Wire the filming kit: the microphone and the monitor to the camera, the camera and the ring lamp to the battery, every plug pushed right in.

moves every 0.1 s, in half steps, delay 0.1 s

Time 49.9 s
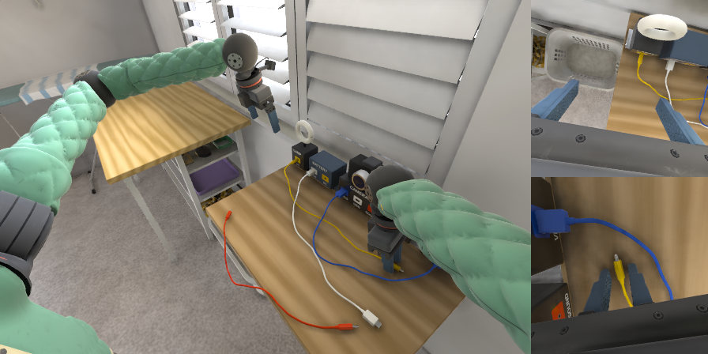C539 R555646336515598485429500429025e544545226 L486599431517598512556500417110e354565449

R499496499500500500475
hold
R499498499
hold
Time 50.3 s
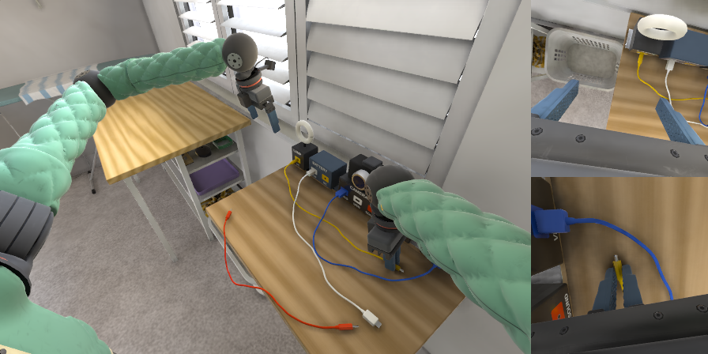C539 R555646336515598485429500429010e544545226 L486599431517598512556500417110e354565449

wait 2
R499490499501496501500
R496480501501492501500
R493462504501486499500
R487450512501478499500
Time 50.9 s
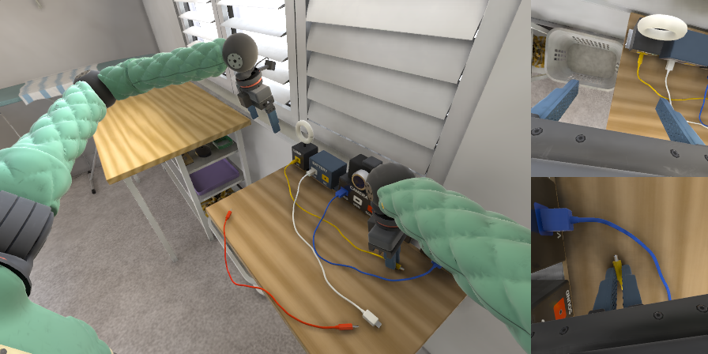C539 R555644336515598486432500427009e544544225 L486599431517598512556500417110e354565449

R479452524500472500500
R468462537500468500500
R456476550499464499500
R452486557500460500500e487504557
